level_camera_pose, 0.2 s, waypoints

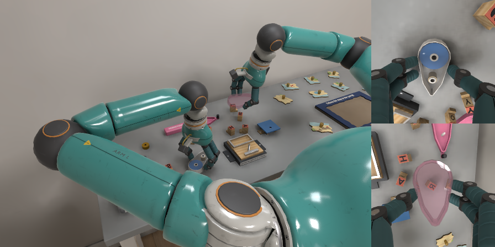R 162 465 715, -21 95 23, -33 -29 90, 43, tips 0 -30 145, 12 32 146, -12 29 147. L 9 551 528, 4 100 7, -83 0 55, 43, tips 0 30 145, 12 -30 147, -12 -30 147. Base. Camera 573, -4 62 79, 100 6 0
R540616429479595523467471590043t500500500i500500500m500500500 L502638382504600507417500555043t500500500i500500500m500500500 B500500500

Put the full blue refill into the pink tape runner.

R540616429479595523467471590029t500537484i500469490m500469488 L502638382504600507417500555033t500495500i500506500m500506500
